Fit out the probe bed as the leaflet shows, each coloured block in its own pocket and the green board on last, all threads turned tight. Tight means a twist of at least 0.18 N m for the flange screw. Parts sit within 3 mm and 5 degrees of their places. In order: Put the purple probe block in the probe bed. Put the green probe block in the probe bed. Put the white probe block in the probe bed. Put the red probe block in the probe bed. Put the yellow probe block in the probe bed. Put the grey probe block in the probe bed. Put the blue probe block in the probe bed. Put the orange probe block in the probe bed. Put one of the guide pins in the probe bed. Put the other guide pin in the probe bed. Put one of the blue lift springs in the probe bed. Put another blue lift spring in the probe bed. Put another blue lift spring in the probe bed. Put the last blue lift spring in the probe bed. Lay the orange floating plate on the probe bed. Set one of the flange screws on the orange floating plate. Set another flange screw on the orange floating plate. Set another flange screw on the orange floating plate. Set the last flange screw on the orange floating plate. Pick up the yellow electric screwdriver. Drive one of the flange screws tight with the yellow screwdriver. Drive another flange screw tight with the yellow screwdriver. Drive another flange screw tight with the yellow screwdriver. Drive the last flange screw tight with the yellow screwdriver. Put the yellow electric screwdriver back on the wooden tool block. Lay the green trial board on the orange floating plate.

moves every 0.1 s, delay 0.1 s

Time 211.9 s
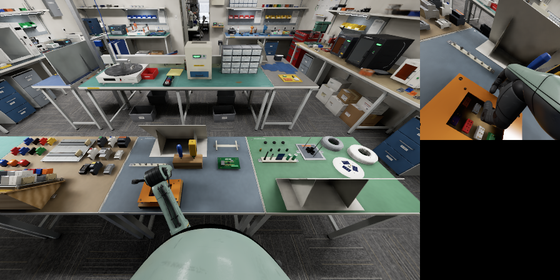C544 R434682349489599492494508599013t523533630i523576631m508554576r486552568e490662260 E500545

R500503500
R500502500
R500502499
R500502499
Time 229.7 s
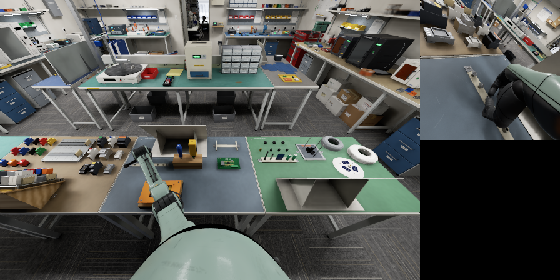C544 R392696390500600500449500586000t523541628i525567631m508552586r487549576e463638297 E500545

Rt500504499m500500496r500500497
Rm500500496r500501497
R500497500
R500493500m500500497r500501497
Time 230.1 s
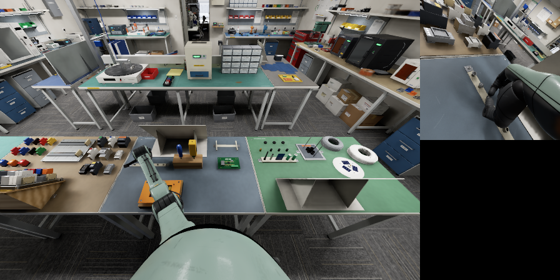C544 R392696390500600500449500586000t522541629i525567631m508552581r487549572e463638297 E500545

R501486499
R503477498m500501498r500501498
R508471495
R516466490
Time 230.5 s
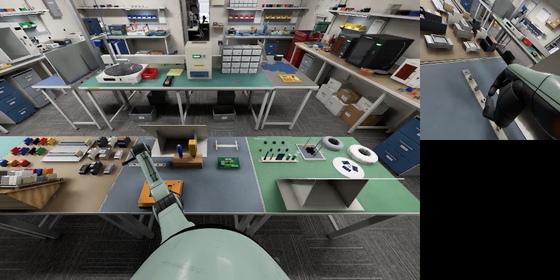C544 R395684388500600501449499586000t522541629i525567631m508553578r487551569e464640296 E500545

R526468484
R534474480
R540481476
R543487474
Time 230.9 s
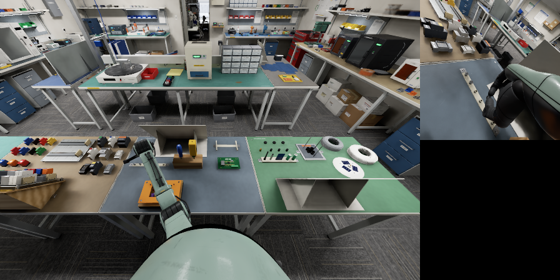C544 R410673379499600501449498586000t522541629i525567631m508553578r487551569e472648289 E500545

R546493473
R546497472
R546499472
R547500472
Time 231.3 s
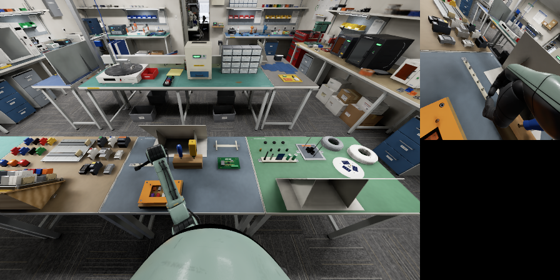C544 R428672368499600501449498586000t522541629i525567631m508553578r487551569e484656278 E500545

R547501471
R546501472
R543502473
R538504476
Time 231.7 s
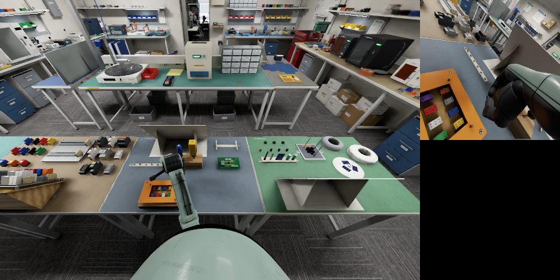C544 R448672356499600501449498586000t522541629i525567631m508553578r487551569e494662265 E500545

R529507482
R518509490
R509509496
R503506499
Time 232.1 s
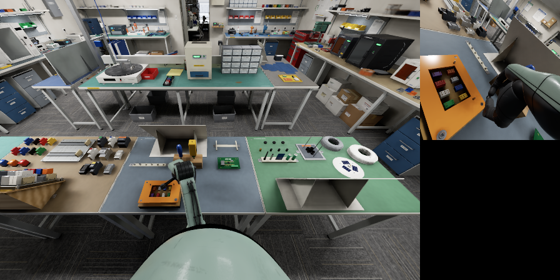C544 R457675351499600501449499586000t522541629i525567631m508553578r487551569e498664257 E500545

R501503500
hold
hold
hold
hold
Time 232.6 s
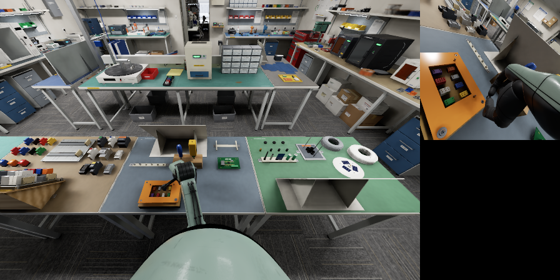C544 R457676351500600500449500586000t522541629i525567631m508553578r487551569e499664257 E500545

hold
R500504500
R500508500
R500511500
R500511500
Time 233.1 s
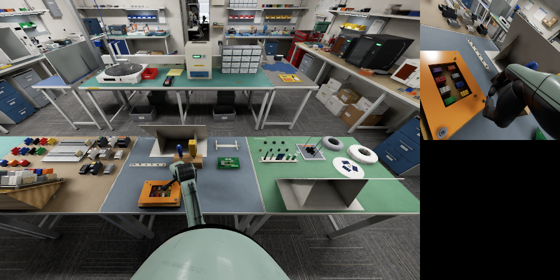C544 R457679351500600500449500586000t522541629i525567631m508553578r487551569e499664256 E500545

R500509500
R500506500
R500504500
R500503500
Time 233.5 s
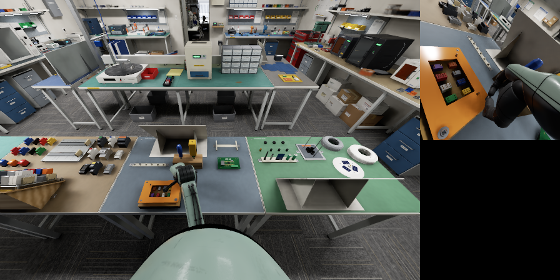C544 R457682351500600500449500586000t522541629i525567631m508553578r487551569e499664254 E500545

R500502500
R500502500
hold
hold
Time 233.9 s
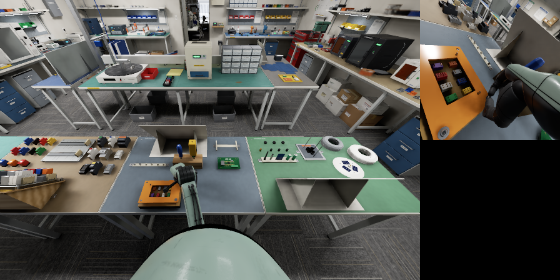C544 R457683351500600500449500586000t522541629i525567631m508553578r487551569e500664254 E500545

hold
R500500500i500497498r500500501
R500501500t500500499i499502499m500499505r500499504
Rt500495501i499508500m500500507r500497508
Rt500494501i499510500m500500505r500498508
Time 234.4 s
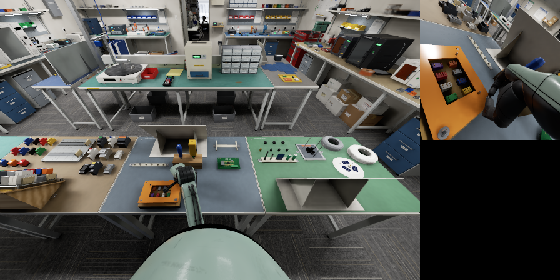C544 R457683351500600500449500586001t522541629i524570630m508552582r487549573e500664254 E500545

Rt500494501m500500503r500499506
Rt500498499m500500505
R500500500
hold
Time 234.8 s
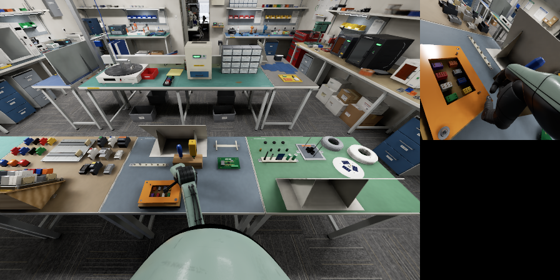C544 R457683351500600500449500586010t522536629i524577630m508553589r487548579e500664254 E500545

hold
R500499500
R500494500
R498489501
R489488506
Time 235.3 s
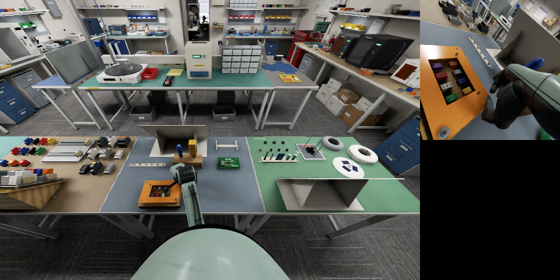C544 R457681351500600500449500586010t522536629i524577630m508553589r487548579e499664255 E500545

R478490513
R466494519
R458497523
R455499525
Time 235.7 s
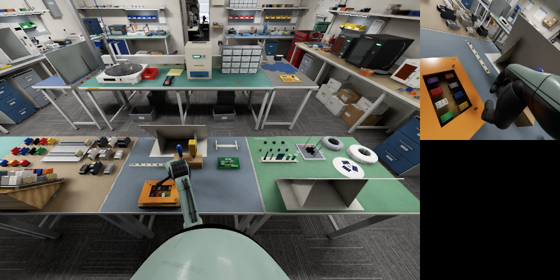C544 R443678359500600500449500586010t522536629i524577630m508553589r487548579e493661266 E500545

R454500526
R454499526
R454499526
R454500526
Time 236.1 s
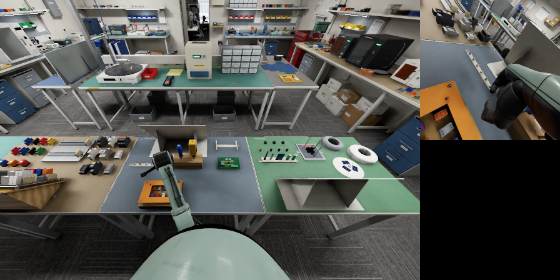C544 R425678369501600499449501586010t522536629i524577630m508553589r487548579e481655279 E500545

R454501526
R454503526
R455505525
R458507524
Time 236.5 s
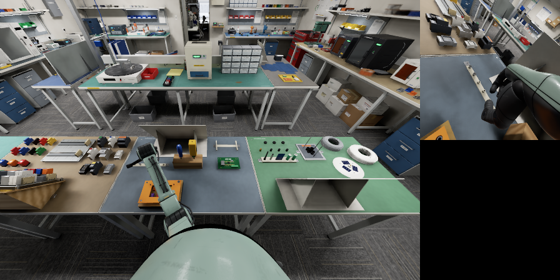C544 R404679380501600499449501586010t522536629i524577630m508553589r487548579e469645291 E500545

R461509522
R466514519501500501500
R472519516
R482520511
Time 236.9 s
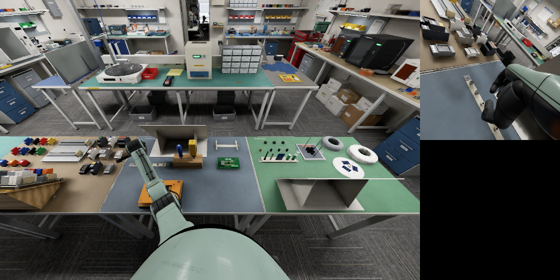C544 R387684389501600499448502586010t522536629i524577630m508553589r487548579e458634299 E500545

R492517505
R498511502
R500505501
hold
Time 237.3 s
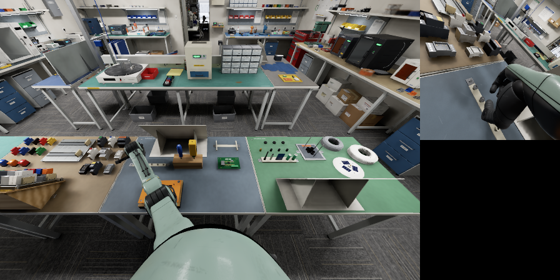C544 R384690391500600499448501586010t522536629i524577630m508553589r487548579e456631301 E500545

hold
hold
hold
hold
R498504498
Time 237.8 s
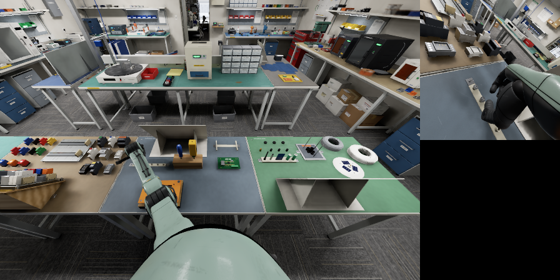C544 R384691391500600500449500586010t522536629i524577630m508553589r487548579e457632300 E500545

R496507497
R496509497
R498509499
R500509499
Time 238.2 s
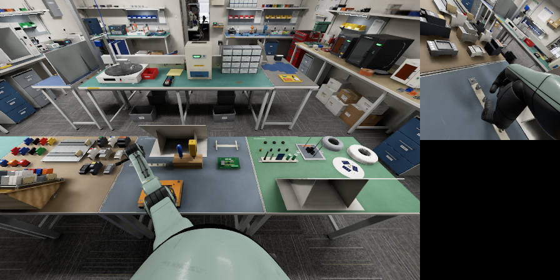C544 R382695390500600500449500586010t522536629i524577630m508553589r487548579e456632300 E500545

R500506500
hold
hold
hold
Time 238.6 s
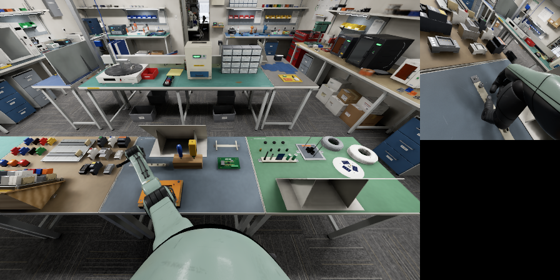C544 R382696390500600500449500586010t522536629i524577630m508553589r487548579e456631300 E500545

hold
Rt500503500i500497500
Rt500505500i500495500
hold
Ri501495500
Ri501495500
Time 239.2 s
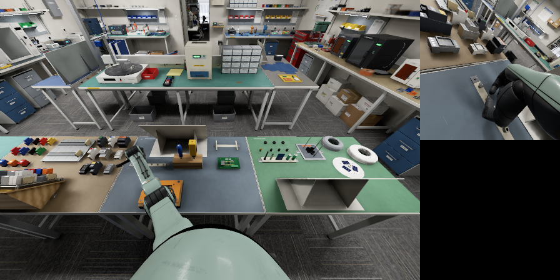C544 R382696390500600500449500586002t522541629i524571631m508553589r487548579e456631300 E500545

Ri501495500
Rt500502500i500495500
Rt500504500i499500500
Rt500501499i500499499
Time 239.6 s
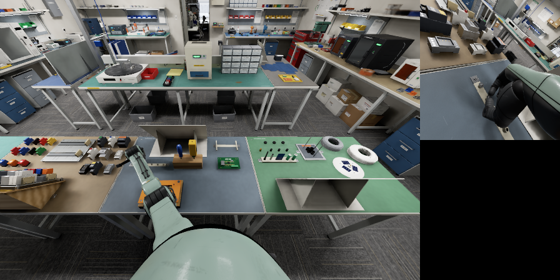C544 R382696390500600500449500586000t522542629i524568631m508553589r487548579e456631300 E500545

Rt501502498i501497498m500500497r500501497
R500501500m500500496r500500496
Rt500503499i500496499
Rm500500496r500500497
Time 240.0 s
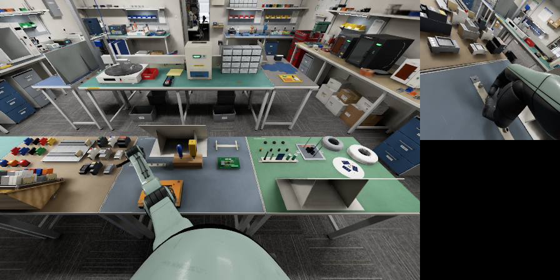C544 R382696390500600500449500586000t523541628i525567630m508553586r487548576e456631300 E500545

Rm500500496r500500497
R500498500i501497498m500500496r500500497
R500494500m500500496r500501497
R501486499
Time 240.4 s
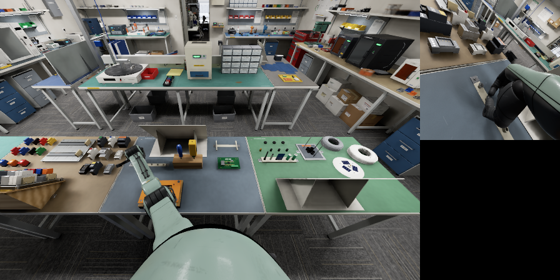C544 R382694390500600500449500586000t522541629i525567630m508553580r487549572e456632300 E500545

R501478498
R503472493m500500498r500501498
R507469485
R510470477
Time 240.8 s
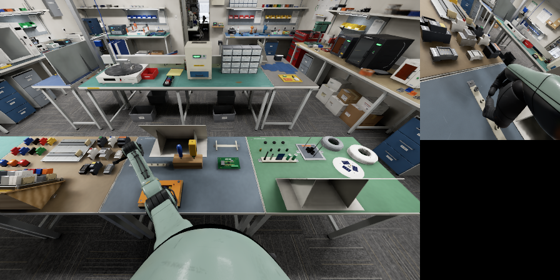C544 R384683387500600500449499586000t522541629i525567630m508553578r486550570e458636297 E500545

R513475470
R515480465
R517486459
R519490455
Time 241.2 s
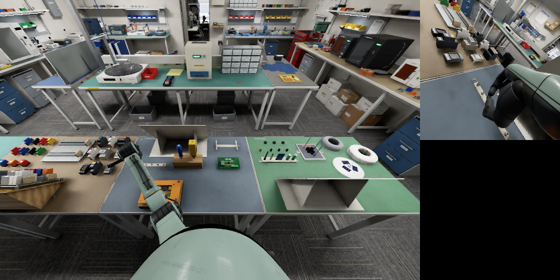C544 R392673369499600501449499586000t522541629i525567630m508553578r486550569e464646286 E500545

R521495453
R521498452
R521500451
R521501451
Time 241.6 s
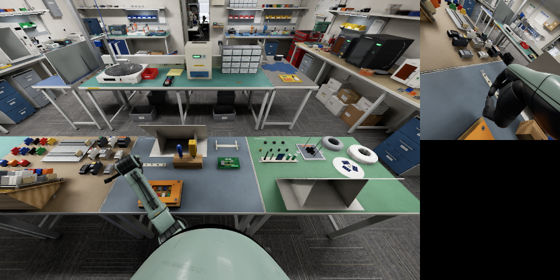C544 R401672348499600501449499586000t522541629i525567630m508553578r486550569e473655272 E500545

R521501452
R520502453
R518503458
R515505466
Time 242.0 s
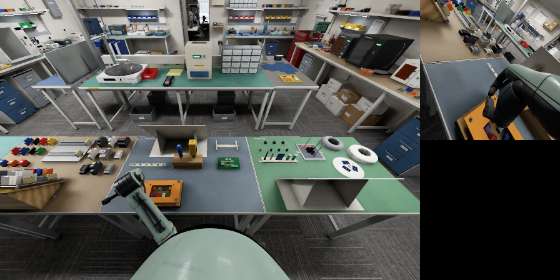C544 R410673329499600501449499586000t522541629i525567630m508553578r486550569e484662259 E500545

R509508478
R505510489
R502508496
R500504499
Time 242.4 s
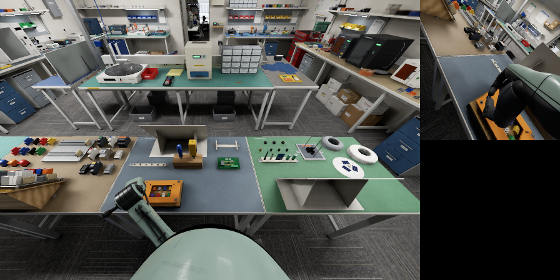C544 R412676324500600500449500586000t522541629i525567630m508553578r486550569e489663253 E500545

hold
hold
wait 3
R500504500
R500509500
